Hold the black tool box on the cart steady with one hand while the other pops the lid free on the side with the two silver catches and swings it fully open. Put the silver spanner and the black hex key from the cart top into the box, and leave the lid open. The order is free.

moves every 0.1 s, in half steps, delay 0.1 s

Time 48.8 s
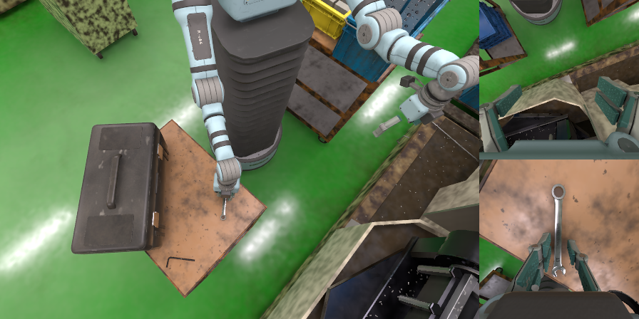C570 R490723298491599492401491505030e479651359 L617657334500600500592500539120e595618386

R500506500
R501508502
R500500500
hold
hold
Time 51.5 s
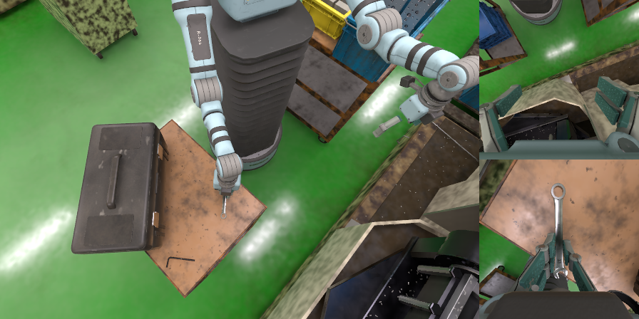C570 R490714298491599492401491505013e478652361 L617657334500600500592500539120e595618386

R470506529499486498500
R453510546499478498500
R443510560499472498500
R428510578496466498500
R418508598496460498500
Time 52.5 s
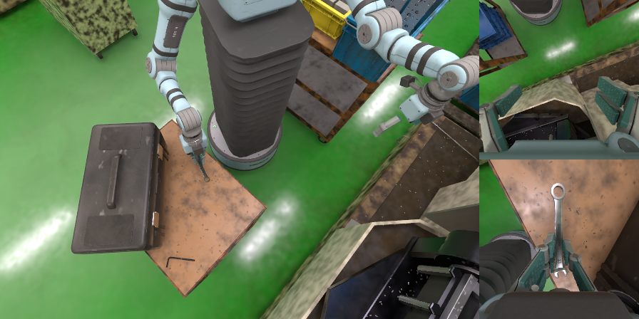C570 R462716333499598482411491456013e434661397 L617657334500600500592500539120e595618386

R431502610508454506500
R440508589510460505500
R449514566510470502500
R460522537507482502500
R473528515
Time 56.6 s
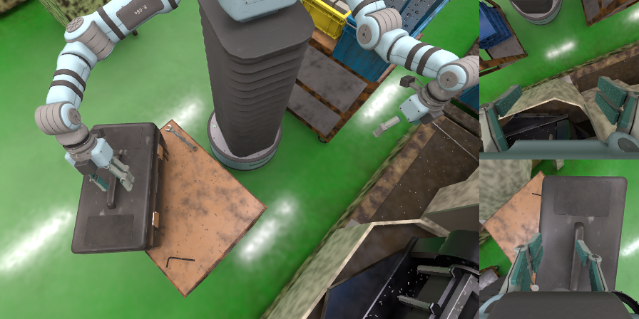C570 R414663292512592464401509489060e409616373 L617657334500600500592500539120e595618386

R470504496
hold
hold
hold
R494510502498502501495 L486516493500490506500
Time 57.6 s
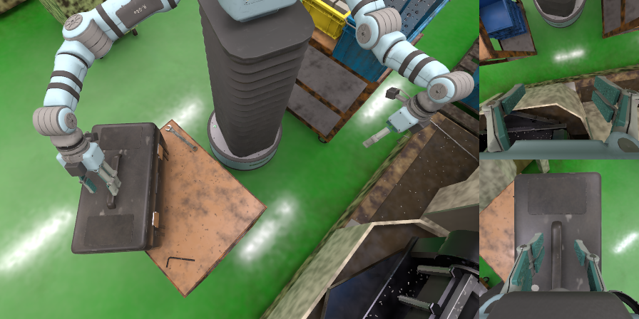C570 R406669291505591460400504495055e408615374 L608666330486599499580512559111e594618386

R502522499 L416552488506444540500
R503520500500500500460 L416548491507444539496
R501512502500500500460 L415544494510446539500
L417542495511448541500
L415540497513448542500
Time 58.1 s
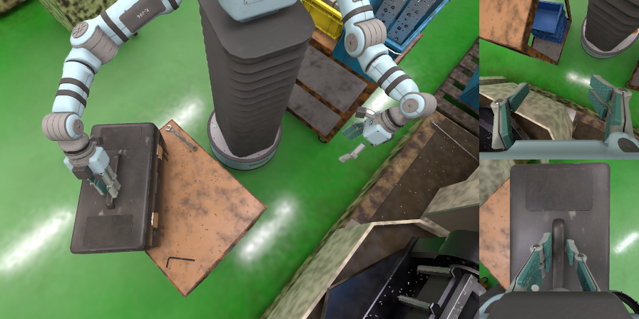C570 R406674291505592460400503495023e409620374 L587679327457590491536526590102e590629389

R497502503500498500500 L416536498513450542500
R500502506500490500500 L416534498513450542500
R502502509500480500500 L422532499513454539497
R509502513500468500500 L435524501510460533500
R513502518501458502500 L444520503509466529500
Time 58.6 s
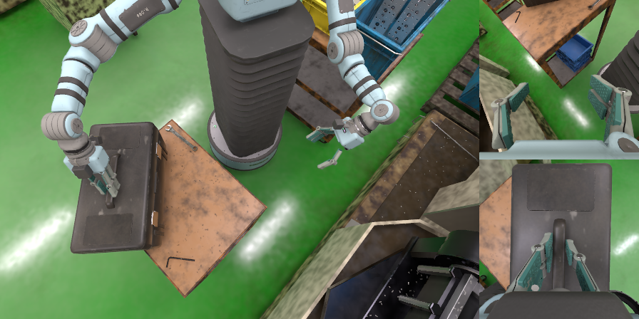C570 R406674292507591460401504490023e409619374 L566688326436573477485518597100e584644396

R517502520501454502500 L452518502511468528500
R519500518500456500500 L456518501509472526500
R523500517500460500500 L460514500507476523500
R526500517501462502500 L472510501504482517500
R530500519501460502500 L486504502502490509500
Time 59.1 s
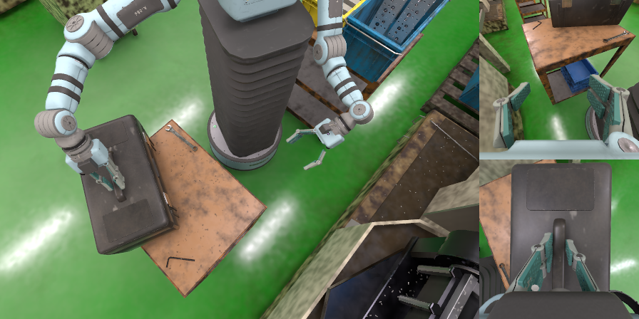C570 R410675296521591465410503456023e407616375 L554693326428560464457503590099e577654404

R533500519500460500500
R537500518502460499500
R541500520500462500500 L501502502500500500500
R548500519500462500500
R554500519500462500500
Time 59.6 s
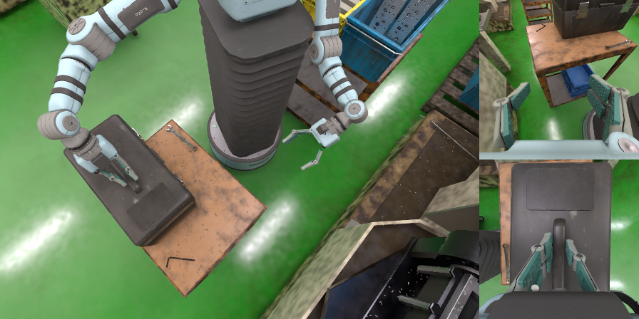C570 R419675301531592475431503427023e408618375 L552694327428557461453500588099e575656406

R563500517502460499500
R573500517502460499500
R577500513502464499500
R583500510500468497500
R584500509500474497500
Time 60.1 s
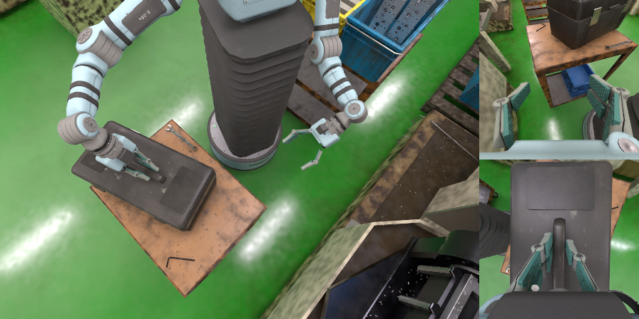C570 R435675305537592487460503409023e412624372 L552694327428557461453500588099e575656406

R585502506500478497500
R583502505500480497500
R584502502499482496500
R584500499499486496500
R585500498499488496500
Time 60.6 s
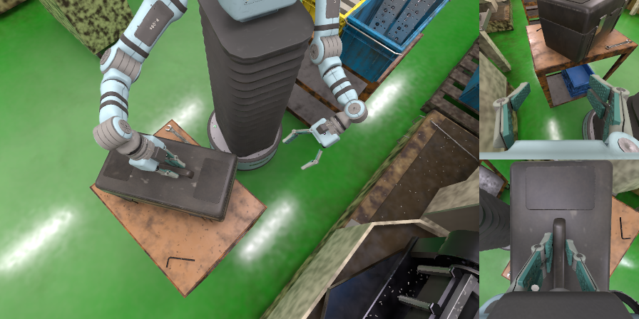C570 R455675307538592495478503402023e422635367 L552694327428557461453500588099e575656406

R585500498502488496500
R585502498500490497500
R584502496500494497500
R584502493499496496500
R584502493
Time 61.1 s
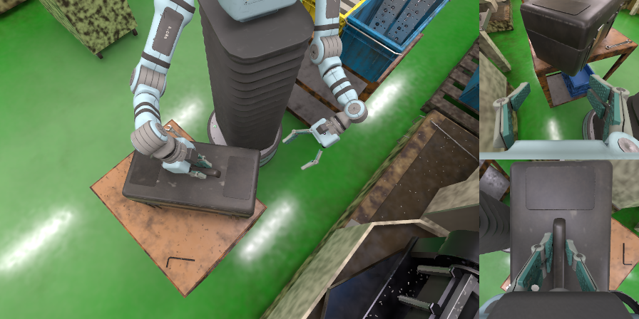C570 R476675306538592498487503401023e439644361 L552694327428557461453500588099e575656406

R578502493500496497500
R566502493
R551502495
R527502498
hold
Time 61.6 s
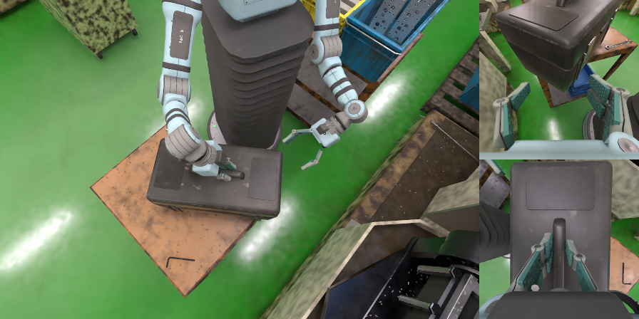C570 R494675304539592499489503401023e456647357 L552694327428557461453500588099e575656406

hold
R500502500500500497510 L488506495495496507500
R500500500502500499522 L477514491492494515500
R499498498 L467518489489492520500
R500490500499500498521 L463520487487490522500
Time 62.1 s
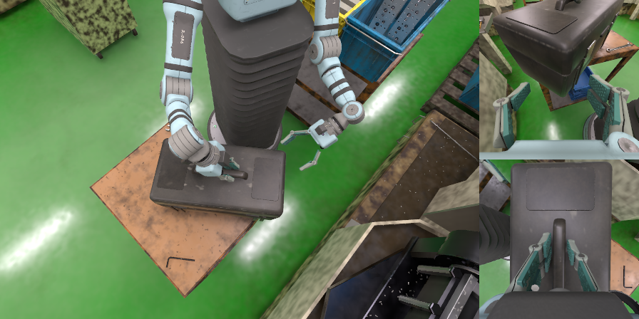C570 R496675304540592499489504401035e457648357 L550695326426553459451500587099e575656407

R505478503490500498500 L465520488487490522500
R512468508482502497519 L468518491489492518500
R523470520472502498500 L472516492494494511500
R531478536465500496526 L475514493
R538488557457498493500 L478514493
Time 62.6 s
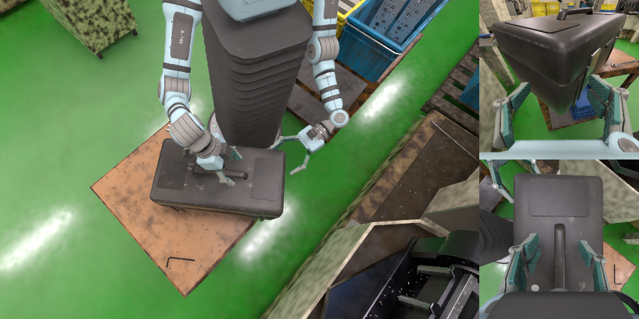C570 R498669306541591488488492401072e455650359 L541700323422536450446499584099e573656406

R536498569451496489532 L482510494499500498460
R531514576444496488500 L487506498
R521528577440494486523
R504542563438496490500
R485552547439502494500 L497500500
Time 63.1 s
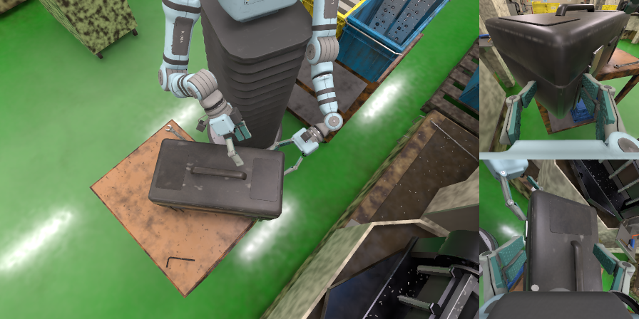C570 R506671322547573450487450415119e447665388 L538702322422536449445500584072e572655404

R468556533443508504500
R457556530446514515500
R457544521460518524500
R462538511471520528500
R472534498483518523500
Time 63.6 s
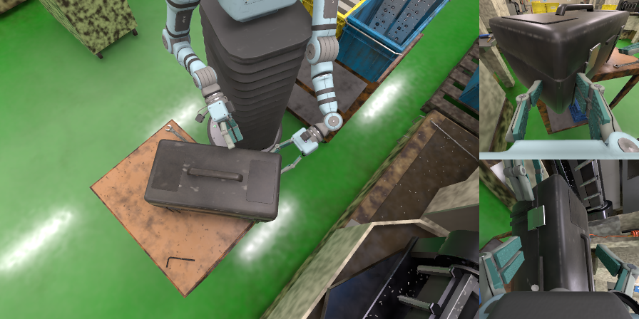C570 R498683331539544419488416448120e448666429 L537702322422536449445500584059e572655404

R477536488490516519500
R484534482496510511500 L499500498
R491528481
R497516487
R499506496
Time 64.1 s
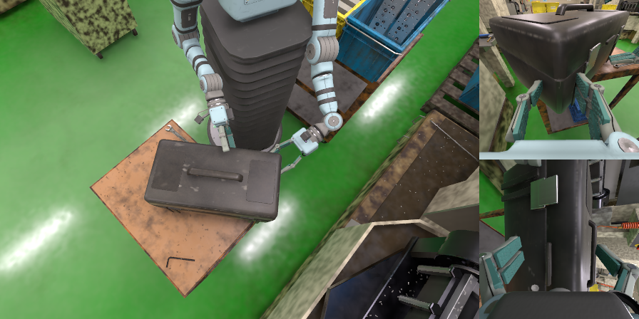C570 R494691328525541412495410457120e454667433 L537702322422536449445500584059e571655404

hold
hold
R496502493500502500500
R493504482
R492506478501502502500
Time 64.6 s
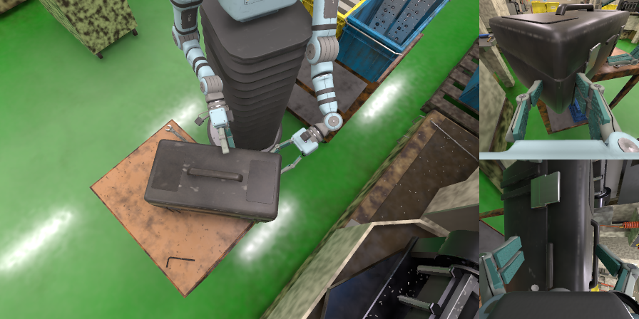C570 R493692327524541412494410457120e454667432 L537702322422536449445500584059e571655404

R490494477506504500500 L500500500500500500495
R491442468524504497500 L499500496
R495382457544502493500 L499500493500500500495
R500384466540498494500
R500438482517498498500
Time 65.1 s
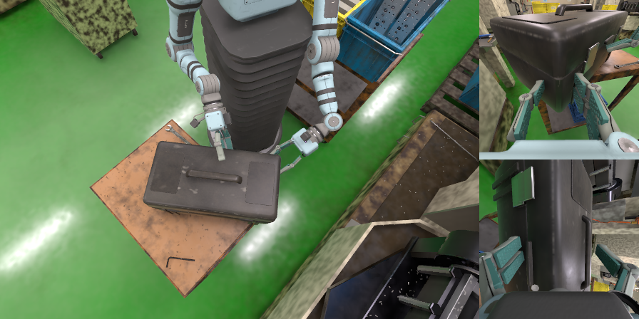C570 R491682321523556421491420441120e448669414 L537702321422536449445500584052e572654403

hold
hold
L500498503
hold
hold
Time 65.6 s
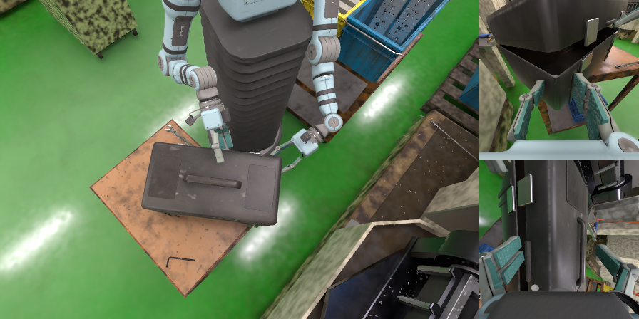C570 R491674318524562426491425434120e445668402 L537702321422536449445500584052e572653403

R497502497
R495506491496498501500
R491506484494498500500 L500500500500500500494
R492488478506498498500
R494464471521500497500
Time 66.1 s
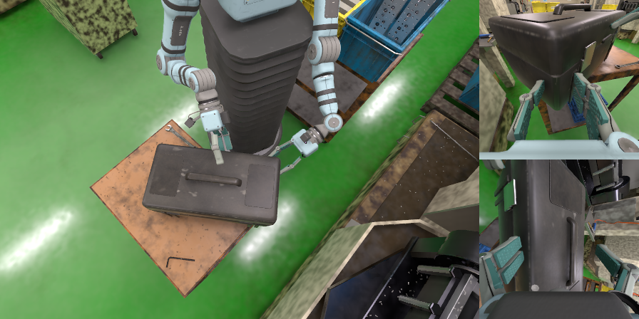C570 R490675317525561424492424436120e443667402 L537702321422536449445500584051e572653402

R495442457527500498500
R493432446524500497497
R491426441
R492428448504500499492
R494444463
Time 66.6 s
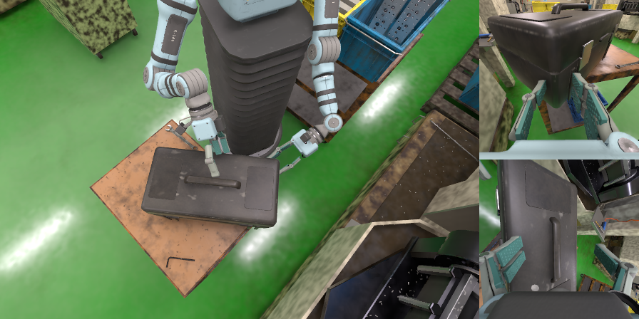C570 R488661306526573437490437423117e440656376 L537702321422536449445500584046e572653402

R495458476
R497478487
R499492496
R500500500497500500500
hold
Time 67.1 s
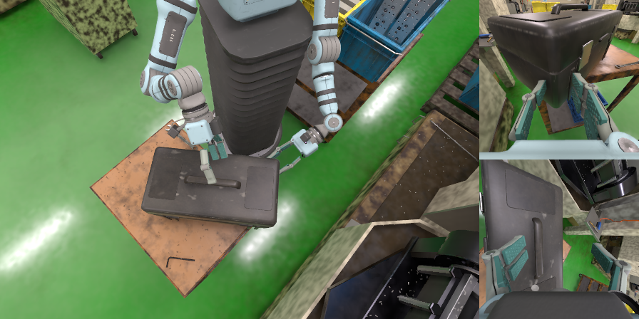C570 R487653300527573437490437423110e441651367 L537702321422536449445500584046e572653402

hold
R496508498510500499491 L509500513503508495514
R492516497521500497479 L521500527506516489532
R489526496530498495500 L530500538508524485500
R486528496534498494476 L533500541510526484525
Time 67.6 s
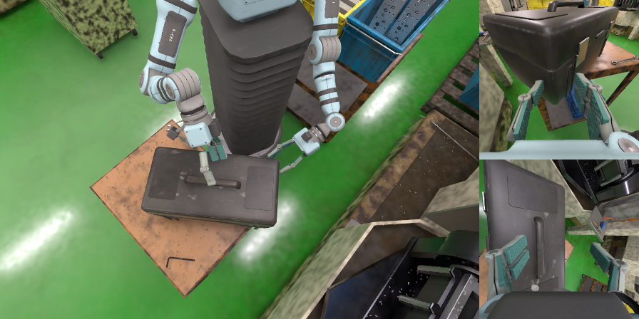C570 R486654300527577442490442419100e440650366 L539702323421540454450500586064e573654403

R483530496537498494500 L530502538508524485500
R482530497537498494482 L523500530505520488500
R483530499534498494500 L512500516
R485528497534500494486 L504500507503504497500
R487526498530500495500 L500500503
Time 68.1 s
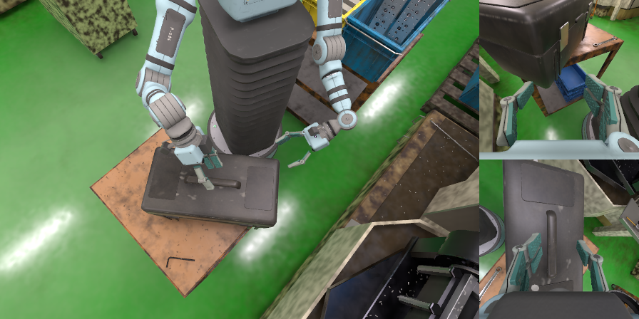C570 R482662299533589470489472405063e441645361 L546703331419551470465501594088e577653403

R490526498526498496500
R494530500513500499500
R497534500504500502485
R498532501
R498528501
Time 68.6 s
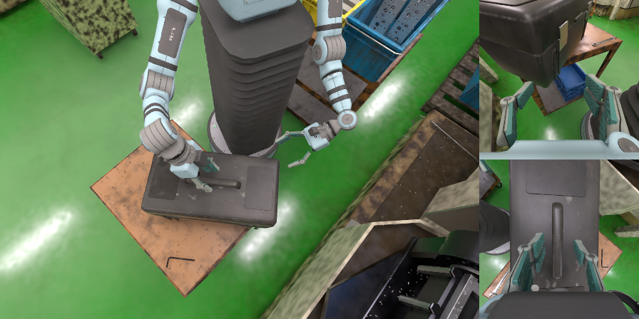C570 R480670298536592487489490401047e444643358 L546703331420552471465500594088e577653403

R500516500
hold
R501500502
R501500502500500500461
hold
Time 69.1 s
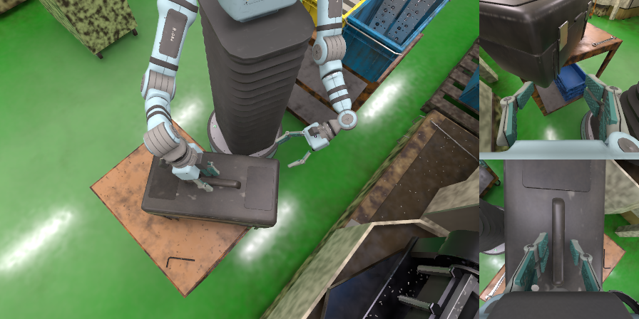C570 R480674298536592486489489401039e444645359 L546703331420552471465500594088e577653403

hold
hold
hold
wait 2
R505498512500494500500
R510498523500488500500
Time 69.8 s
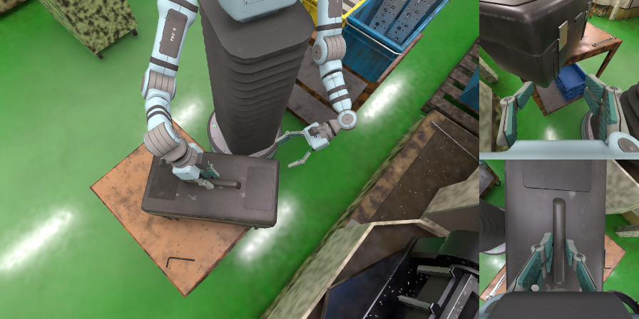C570 R480674298536592487489490401023e444645359 L546703331420552471465500594088e577653403

R516498534499480498500
R516498537499478498500
R515498535499480498500
R511498528500486500500
R507498515500492500500
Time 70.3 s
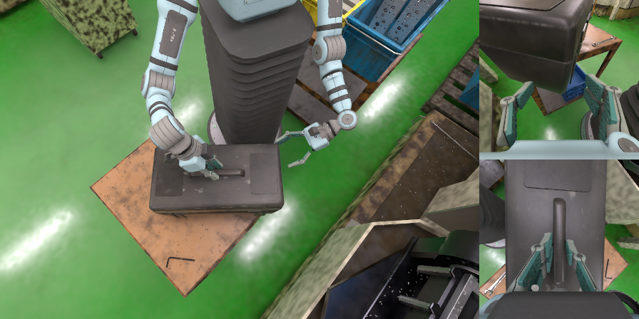C570 R484674306538592492504489401023e443647361 L546703331419552471466500594088e577653403

hold
hold
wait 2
R501498502499498498510
R501498502499498498504
hold
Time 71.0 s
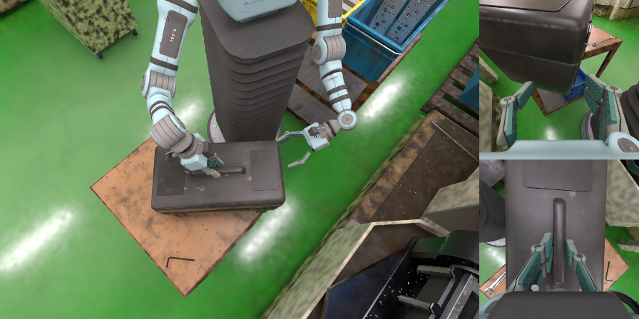C570 R484674307538592493507490401025e443647362 L545703331420552471465500594088e577653403

hold
hold
hold
R498498501500500500518
R498496501
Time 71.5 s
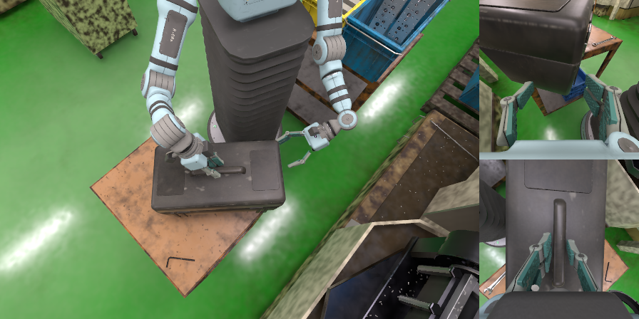C570 R484674307538592493507489401028e443647362 L546703331420552471465500594088e577653403

R501482502500500500515
R501462502
R506458516493500501524
R514472541483500502500
R522496565472500501537 L494500500500500500494
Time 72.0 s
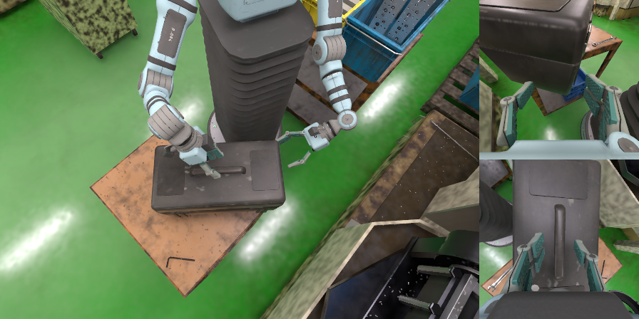C570 R485667309538592489507486401062e442645361 L546703331419552471466499594088e577653403

R525512581463500500500 L486500496
R523526578458500497531 L479500494499498498488
R519540565452500494500 L475502493
R514546546449500494522 L476504494500498500496
R506544529448502492500 L481502493500498500500
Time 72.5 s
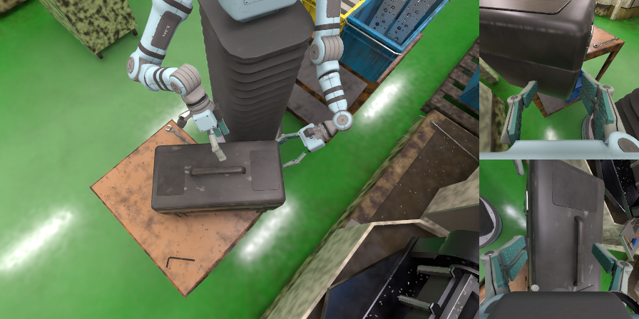C570 R490673326538581455505450413114e428652382 L541703330420552470465500594074e574653402

R497534518448504495500 L485502495
R490524516446508499500 L488500495
R483508520446512502500 L490500495
R478494524446516505500 L492500497
R480486525450518509500 L493500498
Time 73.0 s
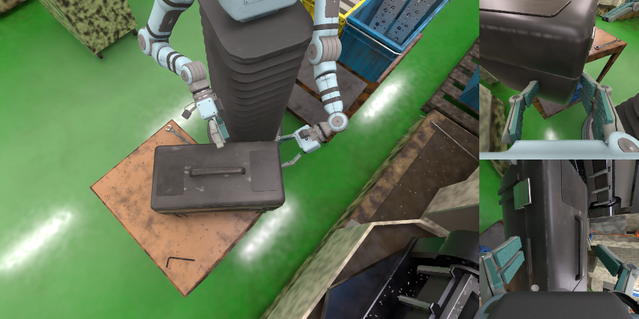C570 R489679331535552422499417445120e429660418 L538703329420552469464500593073e572652402

R483488523452518512500
R488508513464516510500
R494536502477510507500
R499554493489504502500
R499558487
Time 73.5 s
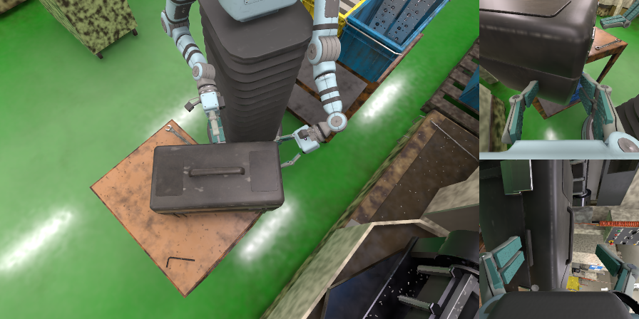C570 R486681334521526406502404474120e445661441 L537703329420552469464500593073e572652401

R498552489
R498542491
R499528496
R499514498
R498504501501500502500
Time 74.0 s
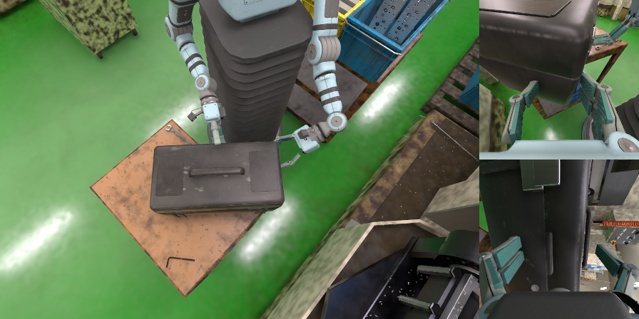C570 R486691332521525406501403475120e448663439 L537703329420552469464500593073e572652402

hold
hold
R498500489 L497500500
R496500477500502500500 L496500498
hold
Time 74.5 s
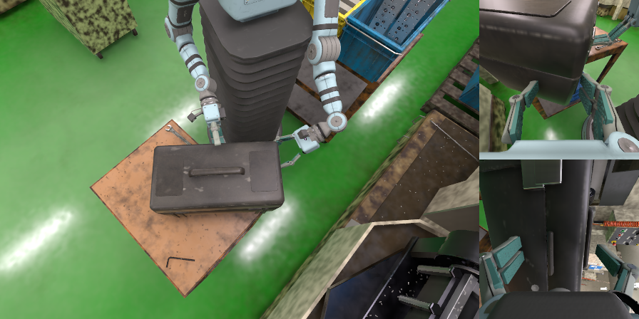C570 R486692330521525406502403475120e448663438 L537703329420552469464500593073e572652402

R496490493 L496500495
R498436491503502500500 L498500494
R498376489506502500500 L496500493
R504366480506498500500 L499498493
R504406462502496499500 L498500494
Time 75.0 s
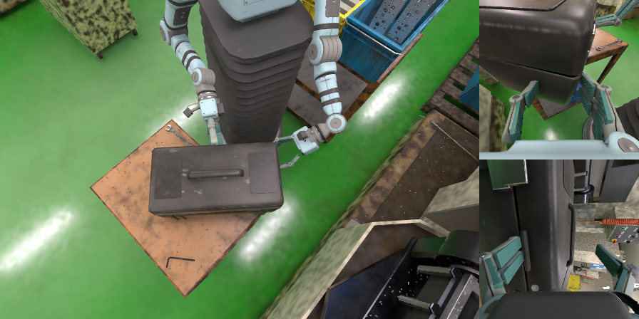C570 R485676328520530407501405470120e444663434 L536703327420552469464500593073e572651400

R500452455499496498500 L498500494
R499480469
L499500498
hold
hold
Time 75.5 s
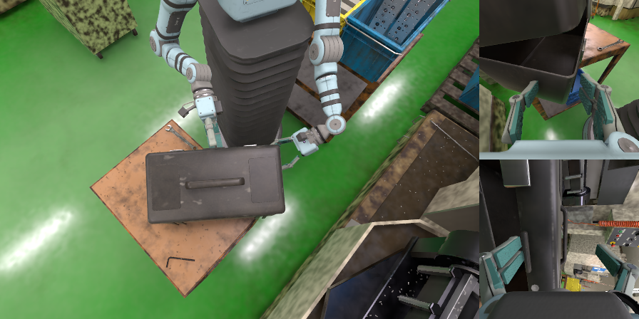C570 R485667321522531408502405468120e437664421 L536703326420552469464500593073e572649398

hold
hold
R500490494506494498500 L499500498500498500491
R502480487515486495500 L500500497498496501500
R501472480522480494500 L500500497498496501500
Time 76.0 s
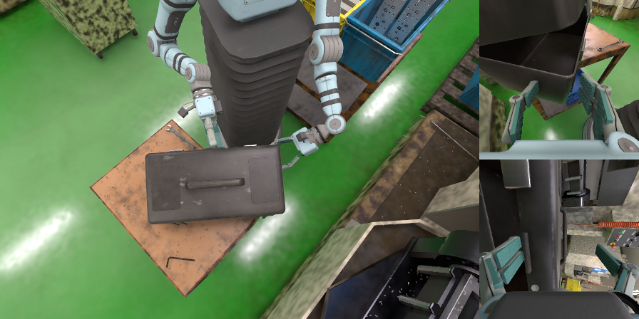C570 R485666321525533409502406466120e435663420 L536703326420552468463500593070e572649399

R501470473526480493500 L497500497500496500500
R498470470529484496500
R499470469531488499500
R501472467533492501500
R501476467531496502500
